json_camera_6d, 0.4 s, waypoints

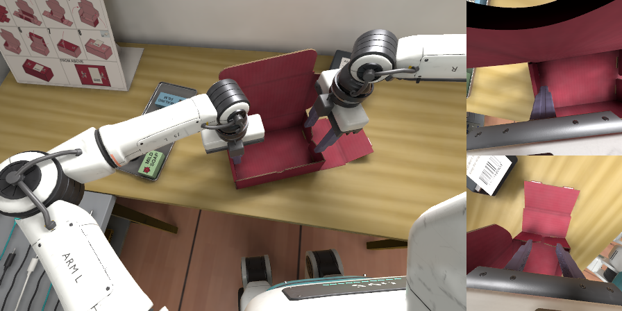R 207 -51 616, -4 40 92, 22 90 -38, 63. L 9 8 654, 7 38 92, 98 -22 1, 0. Base. Camera 643, -8 -39 -92
{"right": {"position": [0.207, -0.051, 0.616], "rotation": [0.974, -0.192, 0.123, 0.224, 0.898, -0.378], "gripper": 0.063}, "left": {"position": [0.009, 0.008, 0.654], "rotation": [-0.204, -0.900, 0.386, 0.976, -0.215, 0.015], "gripper": 0.000}, "base": [0.000, 0.000, 0.000]}

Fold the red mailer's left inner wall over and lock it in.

{"right": {"position": [0.209, -0.045, 0.632], "rotation": [0.974, -0.196, 0.114, 0.225, 0.891, -0.394], "gripper": 0.064}, "left": {"position": [0.003, 0.017, 0.677], "rotation": [-0.203, -0.896, 0.394, 0.977, -0.215, 0.015], "gripper": 0.000}, "base": [0.000, 0.000, -0.001]}
